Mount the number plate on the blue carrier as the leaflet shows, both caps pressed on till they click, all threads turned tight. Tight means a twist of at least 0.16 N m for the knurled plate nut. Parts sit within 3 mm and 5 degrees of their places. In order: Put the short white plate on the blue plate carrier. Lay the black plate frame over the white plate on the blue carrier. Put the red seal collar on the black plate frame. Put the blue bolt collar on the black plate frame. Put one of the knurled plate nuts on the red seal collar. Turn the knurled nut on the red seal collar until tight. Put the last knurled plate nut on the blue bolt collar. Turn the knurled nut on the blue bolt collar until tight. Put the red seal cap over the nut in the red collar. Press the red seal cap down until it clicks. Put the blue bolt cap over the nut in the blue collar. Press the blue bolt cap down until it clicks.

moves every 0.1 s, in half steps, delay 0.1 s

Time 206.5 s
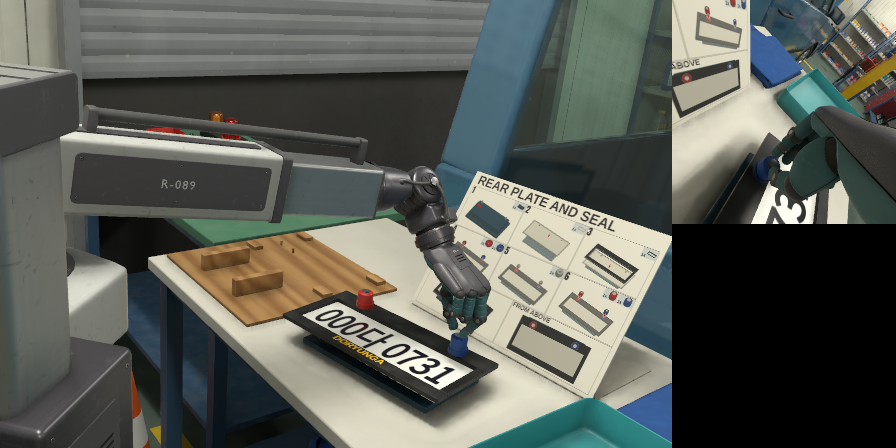C520 R563632522500600500572500431009t515535622i524559622m506560623r491532578l482532570e520579525

Rt500505500m500495500
Rt499505500i499497500m500495500
R500502503t499505500i500495499
R500510503i500495499
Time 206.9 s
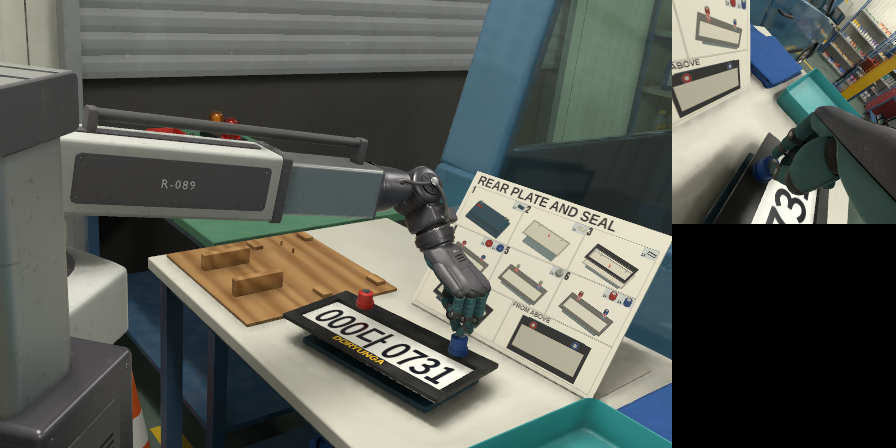C520 R563632522500600500572500431000t515541622i524558622m506553623r491532578l482532570e520579525

R500518503i500496499
R500524500t501506497m500495498
R500530500t501509496i499498500m499494498r500499496l500499498
R503530500l501499497
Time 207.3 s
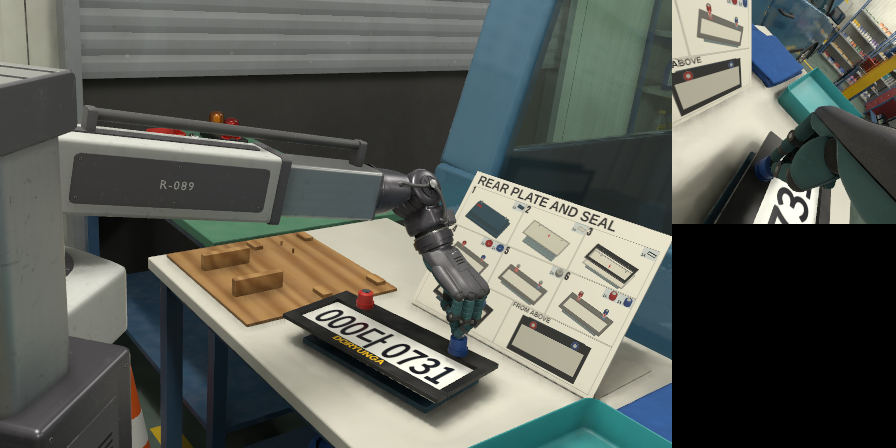C520 R563634522500600500572500431000t515542623i524553621m507552623r491532578l482532570e520580525

R503530500r500499496l501499497
Rm500496498r500499496l501500498
hold
R502528499r500499497l501500499
R503520500t501502499i500504501m500502500r500500499l500500501
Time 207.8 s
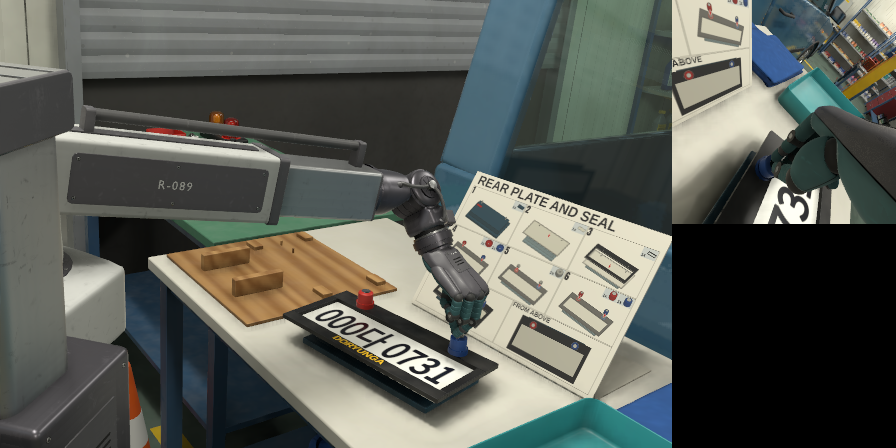C520 R562634522500600500572500431000t515543622i523552620m506550623r492530573l483531565e520580525

R503510500t500490500i501509502m500512501r500501502l500501502
R503502500t500482501i501516503m501516501r500501503l500501506
R502494499t500481500i500512501m501521501r500501503l500500504
R500490500t500489500i500510500m500520501r500500502l500501503
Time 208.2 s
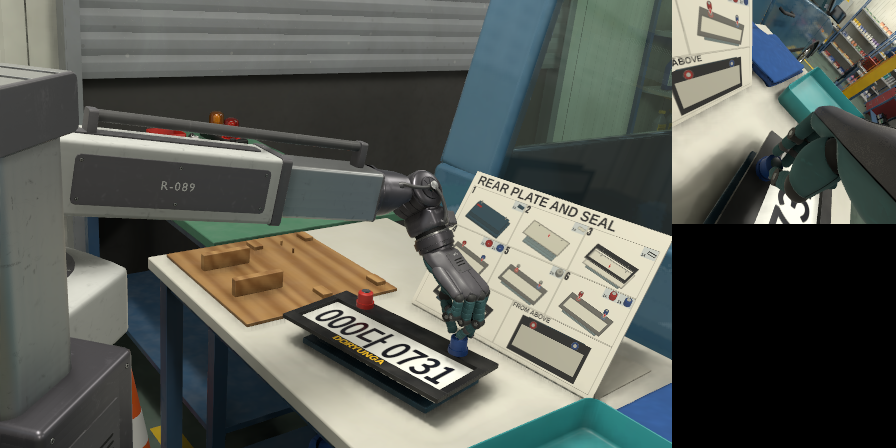C520 R563634522500600500572500431017t515530622i524565623m507561622r492531576l482532568e520580525

Rm499508500l500501502
Ri500503500m499501500
hold
Rm500498500
hold
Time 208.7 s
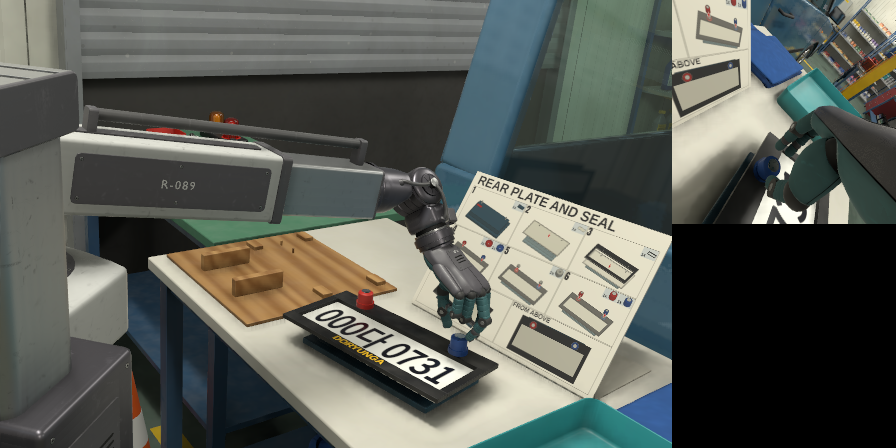C520 R563633522500600500572500431034t515523622i524572623m506572623r492531578l482532570e520579525

hold
R501502502
R501512502
R498522501
R498524501
R500520503
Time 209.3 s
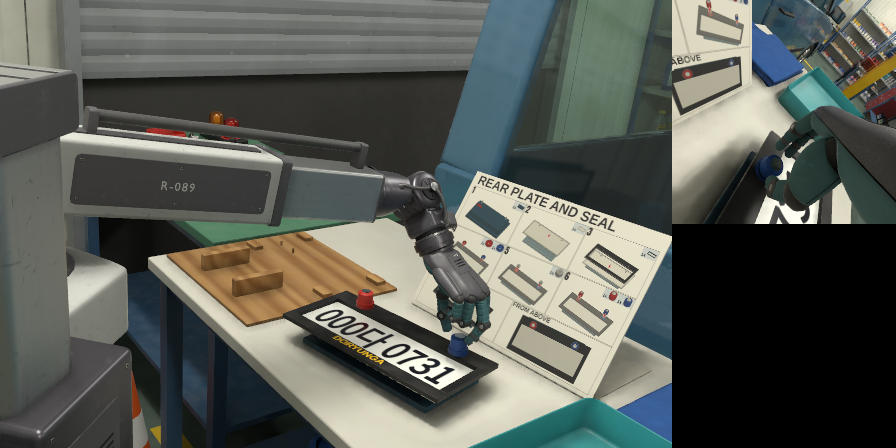C520 R563635522500600500572500431033t515523622i524572623m506571623r492531578l482532570e520581525

R500514503
hold
hold
hold
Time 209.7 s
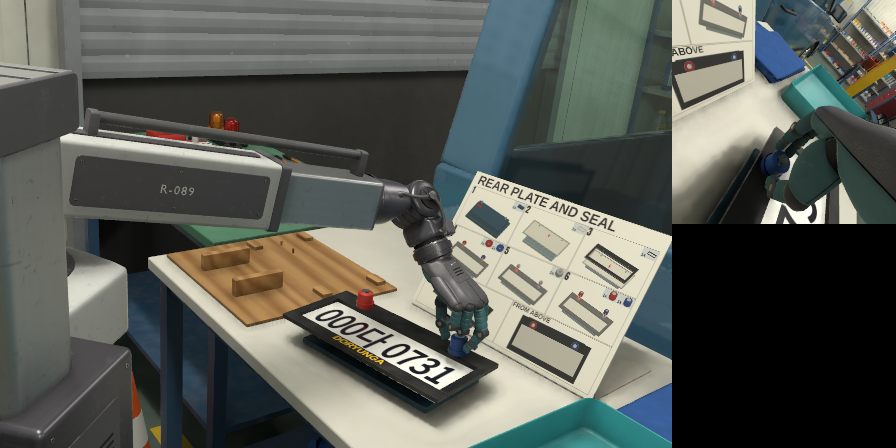C520 R563638522500600500572500431033t515523622i524572623m506571623r492531578l482532570e520584525

Rt500503500i500496500m500497500
Rt500505500i500495500m500496500
Ri500495500m500496500
Rt500504500i500495500m500496500
Rt500504500i500499500m500496500
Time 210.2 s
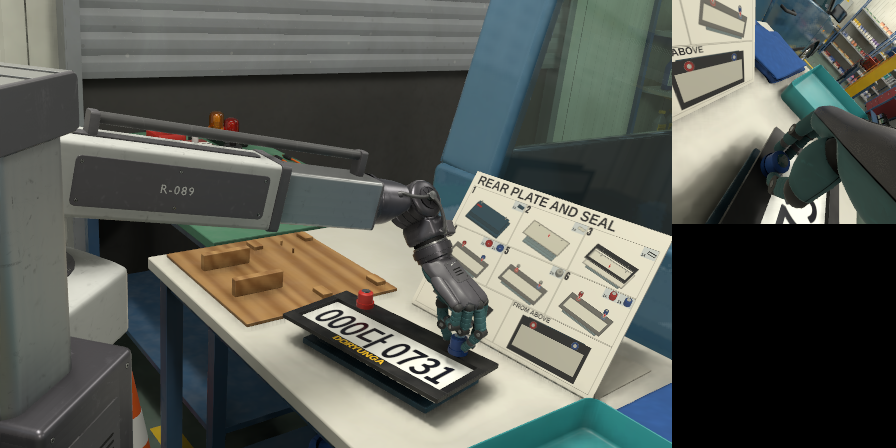C520 R563638522500600500572500431025t515527622i524567623m506567623r492531578l482532570e520584525

Rt500499500m500496500
Rt500502499i499496499m500500499
Rt500504498i499494499m500499499r500499497l501500498
R500498503t500505499i500495500r500499496l501499497
R500492503r500499496l501499497
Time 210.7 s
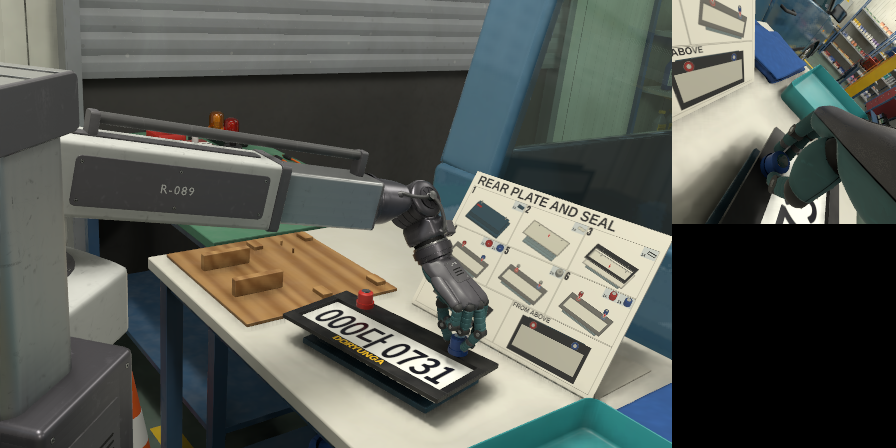C520 R563638522500600500572500431023t515528622i524566623m506566622r492531578l482532570e520584525

R500490503r500499496l501500497
Rt501504499i499496499l501500498
R498496501r500500497
hold
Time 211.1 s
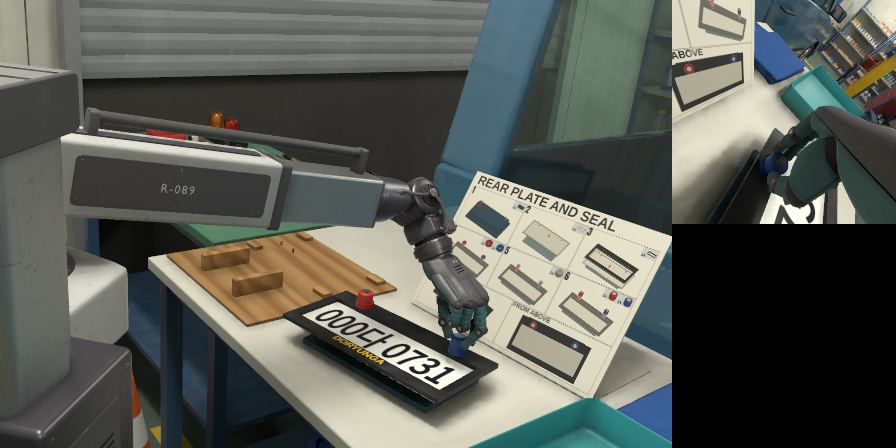C520 R563637522500600500572500431023t515528622i524566623m506566623r492530573l482531565e520583525

hold
Rt500502500i500498500m500499500r500500499
Rt499500500i501500500m500501500r500500501
Rt500499500i500501500
R498494501m500501500
R500474503t500499500i499501500m500501500
R498452501500498500500t500498500i500501500m500502500
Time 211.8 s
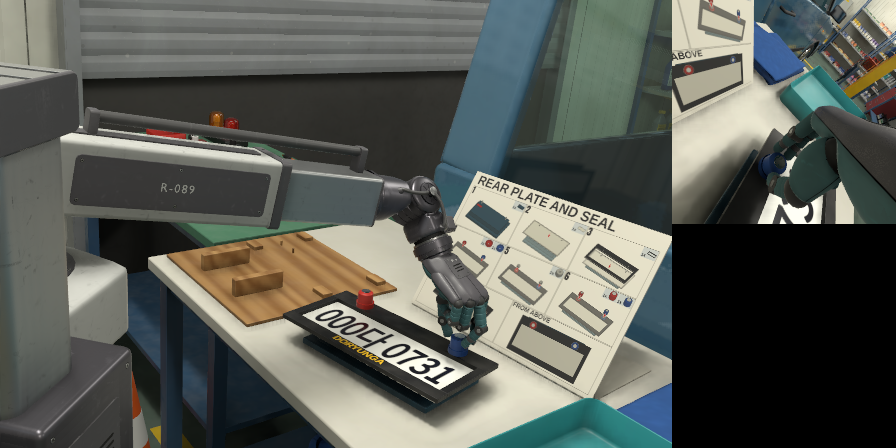C520 R563636522500600500572500431025t515527622i525567624m506567623r492530573l483531565e520582525

R486438496500492500500t500495500i500506500m500505500r500500501l500500501
R470436488500486500500t500493500i500509500m500508500r499501502l500501502
R462440484500484500500i499506499m500505500r499501503l500501502
R460450485500482500500r499501503l500501502
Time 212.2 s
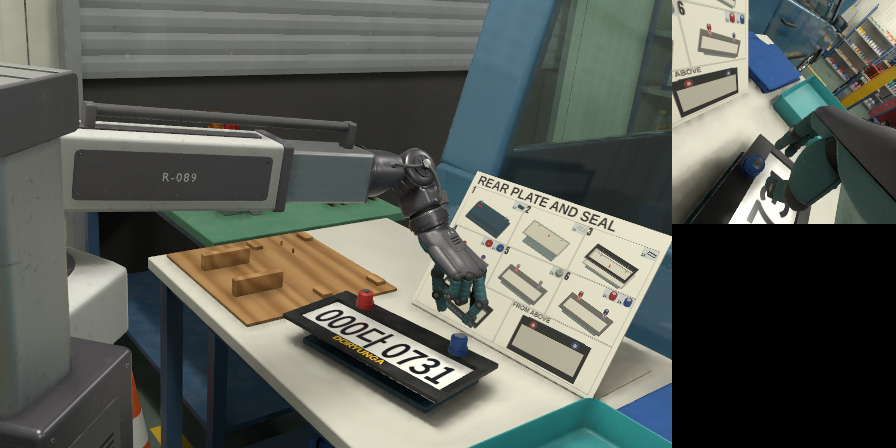C520 R559623520500600500577500436038t515522622i524574624m506574623r492530575l482532566e516572522

R469464489500484500500l500501502
R478474492500488500500l500500502
R489486496r500500501l500500502
hold
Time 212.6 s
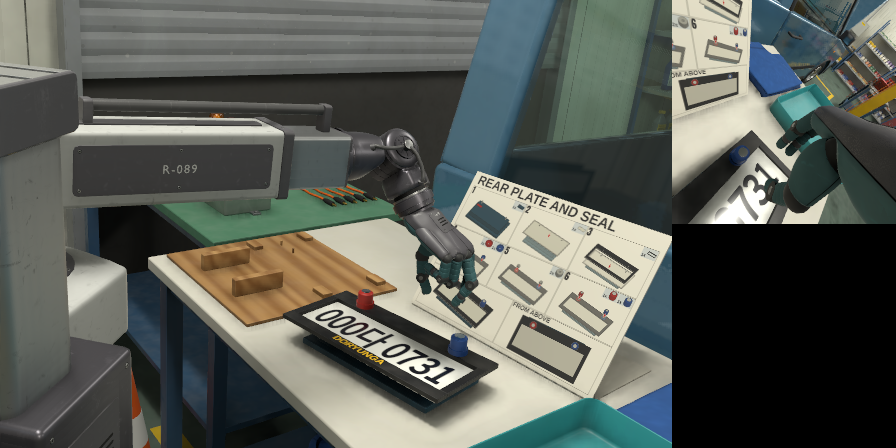C520 R553616517500600500583500444040t515520622i524575623m506575623r491531578l482532569e507565517

Rl500500502
R500500503
hold
hold
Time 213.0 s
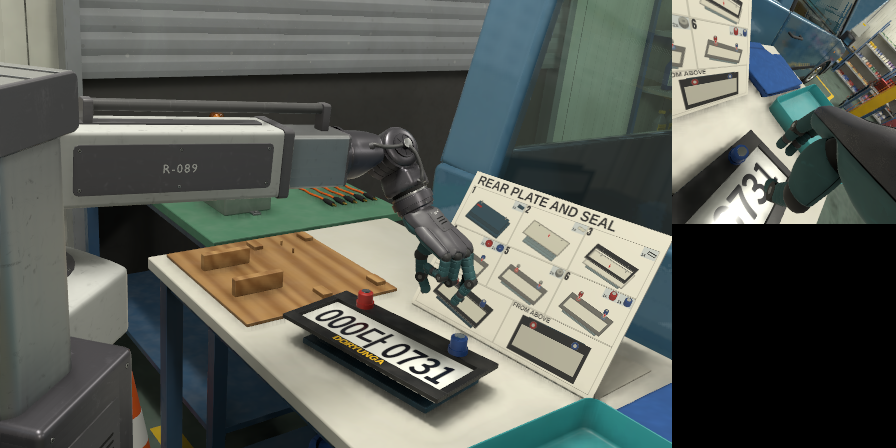C520 R552616517500600500583500444040t515520622i524575623m506575623r491531579l482532570e507564516

hold
hold
hold
hold
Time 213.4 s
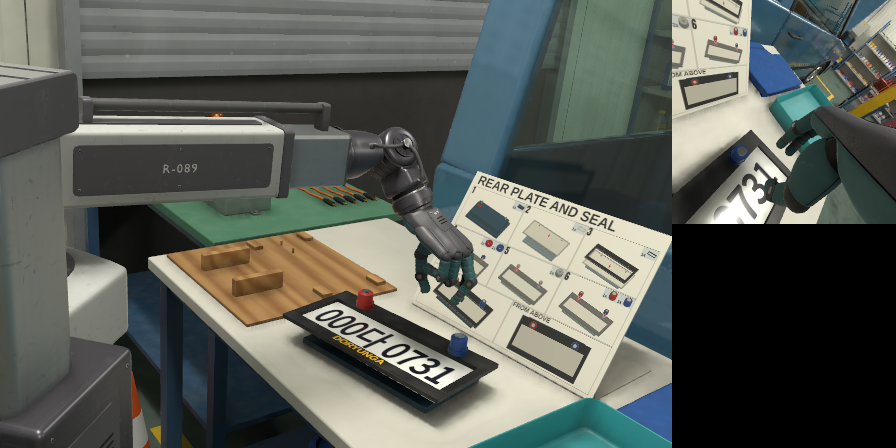C520 R552616517500600500583500444040t515520622i524575623m506575623r491531579l482532570e507564516

done
